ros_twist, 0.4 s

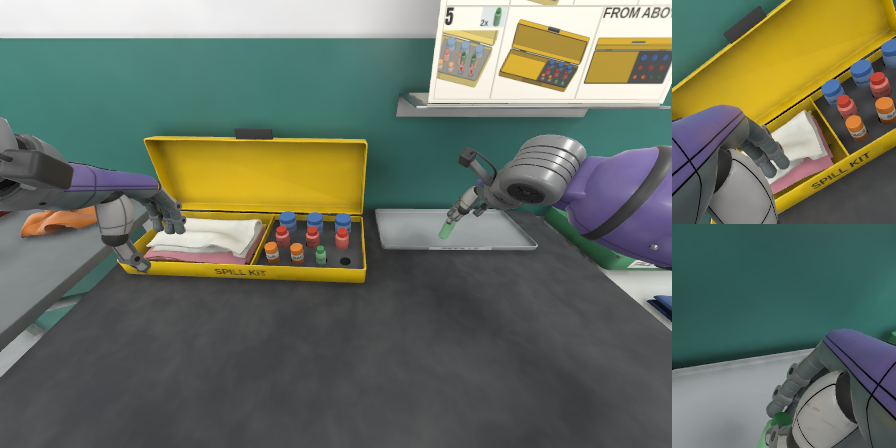R 609 -269 112, 25 28 -93, 77 -64 2, 7, tips 15 34 124, 23 54 125, 6 58 125, -10 42 58. L 434 253 192, 0 0 -100, -100 1 0, 60, tips 15 -9 124, 21 -84 125, 4 -84 125, -13 -85 121. Base. Head 0 38. Camera 197 0 412, 79 0 -62, 0 -100 0

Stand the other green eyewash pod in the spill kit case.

right_twist: {linear: {x: -0.053, y: 0.070, z: 0.016}, angular: {x: -0.01, y: 0.01, z: 0.22}}
right_gripper: {position: 0.000}
right_thumb: {thumb_x: -0.002, thumb_y: -0.006, thumb_z: 0.002}
right_index: {index_x: 0.003, index_y: 0.002, index_z: 0.002}
right_middle: {middle_x: 0.000, middle_y: 0.000, middle_z: 0.000}
right_ring: {ring_x: 0.000, ring_y: 0.000, ring_z: 0.003}
left_twist: {linear: {x: 0.000, y: 0.000, z: 0.000}, angular: {x: 0.00, y: 0.00, z: 0.00}}
left_gripper: {position: 0.060}
left_thumb: {thumb_x: 0.000, thumb_y: 0.000, thumb_z: 0.000}
left_index: {index_x: 0.000, index_y: 0.000, index_z: 0.000}
left_middle: {middle_x: 0.000, middle_y: 0.000, middle_z: 0.000}
left_ring: {ring_x: 0.000, ring_y: 0.000, ring_z: 0.000}
cmd_vel: {linear: {x: 0.000, y: 0.000}, angular: {z: 0.000}}
head: {pan: 0.00, tilt: 0.00}
